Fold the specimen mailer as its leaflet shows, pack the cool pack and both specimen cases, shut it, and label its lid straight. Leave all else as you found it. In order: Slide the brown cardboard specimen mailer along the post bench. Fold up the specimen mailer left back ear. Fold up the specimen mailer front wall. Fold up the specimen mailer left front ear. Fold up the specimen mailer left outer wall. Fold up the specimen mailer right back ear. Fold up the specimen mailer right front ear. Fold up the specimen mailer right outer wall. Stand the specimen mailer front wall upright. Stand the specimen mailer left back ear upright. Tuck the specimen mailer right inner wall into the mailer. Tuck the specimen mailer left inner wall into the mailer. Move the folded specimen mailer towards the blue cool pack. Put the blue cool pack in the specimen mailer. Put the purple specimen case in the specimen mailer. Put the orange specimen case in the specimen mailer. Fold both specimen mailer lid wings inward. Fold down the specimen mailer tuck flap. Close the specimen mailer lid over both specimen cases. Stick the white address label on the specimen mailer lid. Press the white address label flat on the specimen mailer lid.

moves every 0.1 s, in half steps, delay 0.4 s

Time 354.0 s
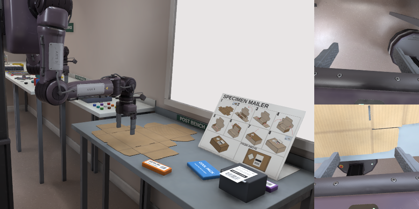C513 R469611561500600500560500420110e409556494 L351586710499600501561501421110e345547620

L546474530523500507500
L555470532526500506500
L566470529528502503500
L578470523530504499500e495492515
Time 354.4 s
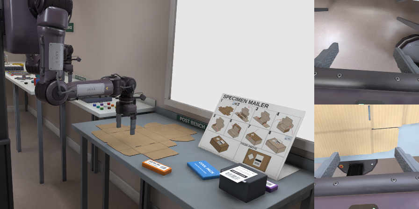C513 R469611561500600500560500420110e409556494 L357582717494599513561514422110e344547622

L589474515529506496500e491490518
L600480505527508491500e489488517
L601494495523504485500e487492512
L596508483520500479500e485494508
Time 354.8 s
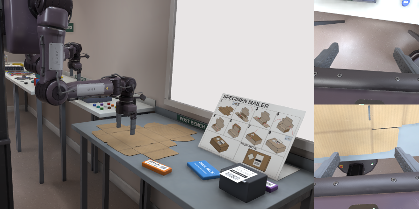C513 R469611561500600500560500420110e409556494 L372576724491594533559532426110e342545624

L596522470513500473500e484496505
L596532456506502470500e485494508
L593542439500502469500e485494508
L589552421491502469500e484494505
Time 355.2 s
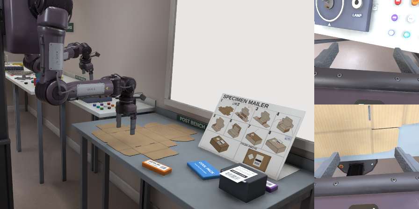C513 R469611561500600500560500420110e409556493 L391575724499588548560539430110e340544627

L581564404484502470500e484494505
L569572389475500470500e483492507
L557576372466500474500e485492508
L565552369470504480500e502490514
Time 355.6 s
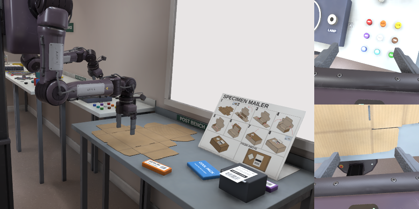C513 R469611561500600500560500420110e409556493 L414584711521584550568525431110e335542628

L587514376480510486500e522486522
L596492380487514489500e537482530
L582492380489516495500e538482530
L561498383488516496500e536480527
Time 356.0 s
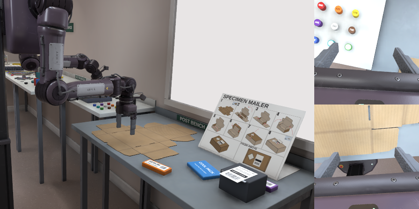C513 R469611561500600500560500420110e409556493 L427598689535587534570500429110e331541629

L543502387487514498500e532478525
L524508394490510502500e532478525
L510514400491510504500e530478524
L496520411490508506500e527476522
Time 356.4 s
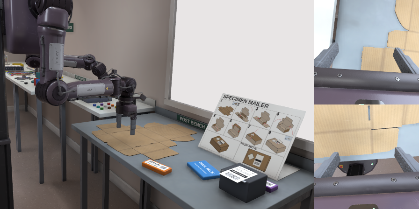C513 R469611561500600500560500420110e409556493 L446598663544587522562488422110e337538635

L485524419489506508500e526476520
L475526429490506511500e524478519
L468526439494504513500e522478518
L462526450496502513500e519478516
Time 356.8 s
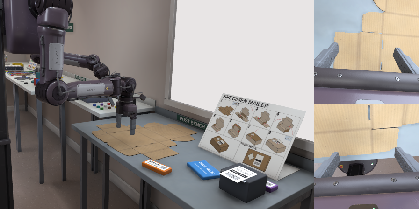C513 R469611561500600500560500420110e409556493 L451601640543589512556483419110e343533640

L458526459496502513500e515480514
L454524466496500512500e513482513
L456522471496500512500e512482513
L460520478497500510500e511484510
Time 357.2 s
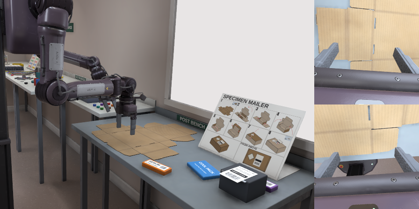C513 R469611561500600500560500420110e409556493 L445607626536593505555483418110e347528644

L463518484497498510500e510486507
L465514489500498509500e508488506
L470510492501498507500e508490506
L477508493499500506500e507494504
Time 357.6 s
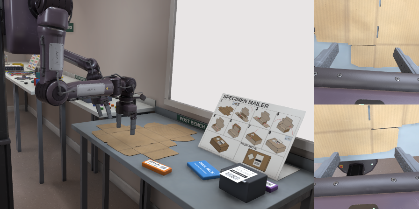C513 R469611561500600500560500420110e409556493 L436613619528596502556486419110e350523647

L482506496500500504500e505496503
L490502497
L496500498
hold
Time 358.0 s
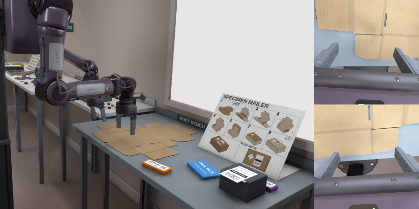C513 R469611561500600500560500420110e409556493 L429616617522598502558489420110e351521649

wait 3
L499498497
L498498495
hold
L499498497
hold
hold
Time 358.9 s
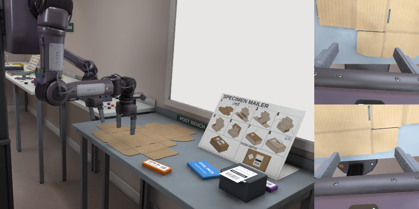C513 R469611561500600500560500420110e409556493 L427617617520598502559490420110e351520650

R501498498
R507496504500500496500
R520490514504498488500
R534484526505498480500
R546478539509498473500
R550472547513496469500e555492483
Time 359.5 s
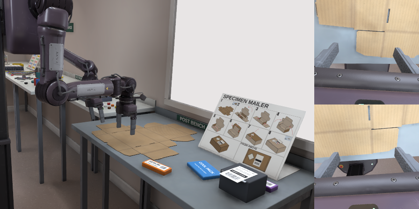C513 R469611561500600500560500420110e409556493 L427617617520598502559490420110e351520650

R548468556517492466500e564488479
R542468559521490468500e572484478
R531470558523488471500e578480474
R517476551526486479500e581472471
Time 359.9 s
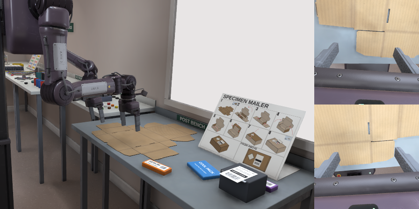C513 R476608567514599504561494421110e416556492 L427617617520598502559490420110e351520650

R501490538524486488500e581466469
R488506519519486498500e578458470
R481520493514486507500e574452468
R479530467508490515500e569446465
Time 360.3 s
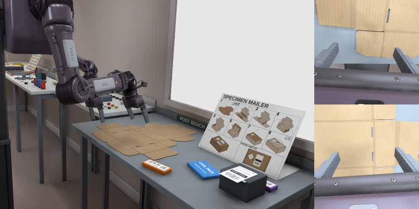C513 R486602580536591519564490424110e431552486 L427617617520598502559490420110e351520649

R476540441500496522500e560444465
R478542419494502526500e553444466
R480540405488506528500e545446469
R485534401485510526500e536450473
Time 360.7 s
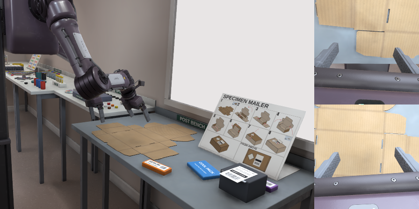C513 R484604584535586536572500431110e452540476 L427617617520598502559490420110e351520650

R489526405484512523500e527456478
R491520415486514520500e520466483
R493512434488512514500e514474489
R495506457491508509500e510484494
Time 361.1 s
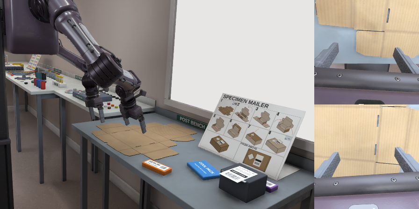C513 R481612569521592532570509430110e460530470 L427617616520598502559490420110e351520650

R497502479
hold
R496498498499500502500
hold
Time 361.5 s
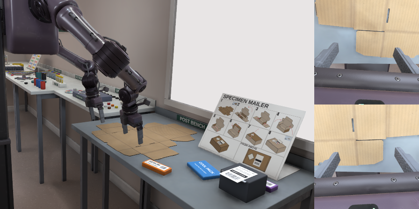C513 R479617549509598520561511421110e465521464 L427617616520598502559490420110e351520650

hold
R497512501500498500478 L498512499499500502478
R498526499499498497460 L496526498499498502460
R497536496 L496538498
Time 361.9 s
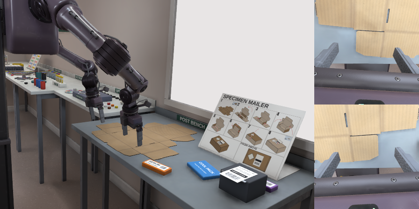C513 R479617548508598519560511421110e465521464 L427617616520598502559490420110e351520650

R498540499 L499542497
R497546501 L498546495
R496546503500500500500 L499544497
R495536502 L499536497
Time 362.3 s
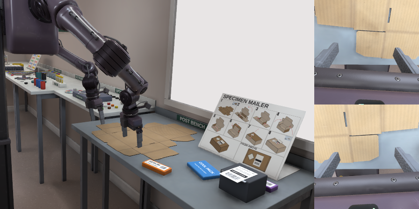C513 R479620548508598518561510421110e465522465 L427620616519598502559490420110e352521649

R498524499 L498524499
L498512499
R498510499
hold
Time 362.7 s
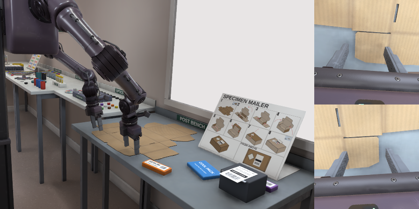C513 R479630548508598518561510421070e463526468 L427630616519598502559490420070e353525646

hold
R496504503 L500504496
R493500505 L504498493
R491498509 L506498487e505496503
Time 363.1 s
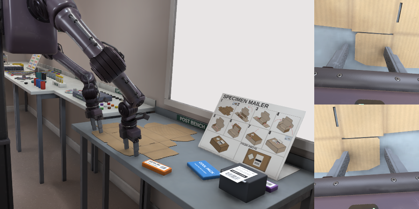C513 R478632548509598518561509421070e463527469 L427632616519598503559491420070e355526644

R487498513 L508498484
R487498513 L508498484
R487498507 L502498487
R479498498 L487498487
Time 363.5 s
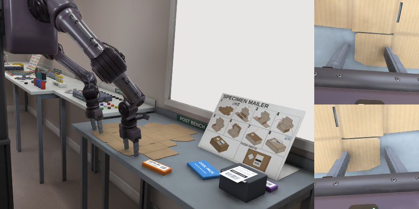C513 R478632548509598517561508421071e463528469 L427632616518598504560492420071e355527644

R465498489 L471498479
R451498482502498501500 L456498471496498498500
R442498478 L444498465
R433498473503498504500e495488475 L434498458498498499500
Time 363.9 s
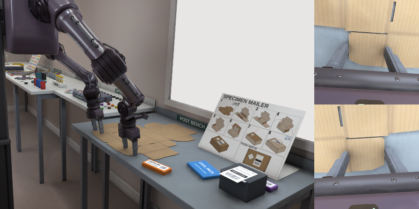C513 R477632550509598517561509421071e462528470 L429632613519598503560491420071e356527644

R427498468503496504500 L428498455498498499500
R425500467 L427498454498498499500e462494505
R425500467502498501500 L427498454498496499500e463492506
R431498472502496501500 L434498458
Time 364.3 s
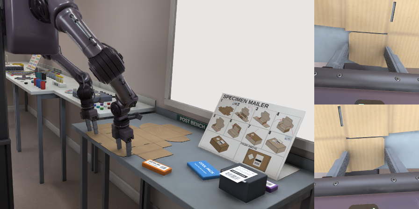C513 R467632545509598518561509422071e460526463 L418631608519598503560491421071e348527645

R440498477 L442498464
R451498482 L453496470
R460498487 L465496476499498497500
R475498492 L481498484
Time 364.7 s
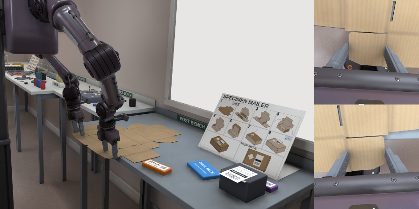C513 R454632538508598518563509423071e458524458 L404632600519598503562491422071e341526646

L496498491498500499500
hold
hold
hold
